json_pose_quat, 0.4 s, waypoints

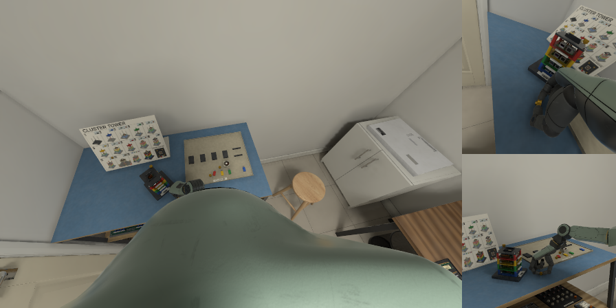R 422 239 5, -13 14 -98, 66 75 2, 5, tips 23 38 128, 24 70 131, 8 54 78, -13 51 69. Base. Camera 97 -14 941, 52 -11 -85, -20 -98 0
{"arm": {"position": [0.422, 0.239, 0.005], "rotation": [0.088, -0.353, -0.930, -0.042], "gripper": 0.005, "thumb": [0.023, 0.038, 0.128], "index": [0.024, 0.070, 0.131], "middle": [0.008, 0.054, 0.078], "ring": [-0.013, 0.051, 0.069]}, "base": [0.000, 0.000, 0.000]}

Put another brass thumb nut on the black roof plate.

{"arm": {"position": [0.424, 0.237, 0.006], "rotation": [-0.056, -0.353, -0.934, 0.011], "gripper": 0.000, "thumb": [0.023, 0.041, 0.127], "index": [0.025, 0.068, 0.130], "middle": [0.008, 0.054, 0.079], "ring": [-0.014, 0.051, 0.069]}}
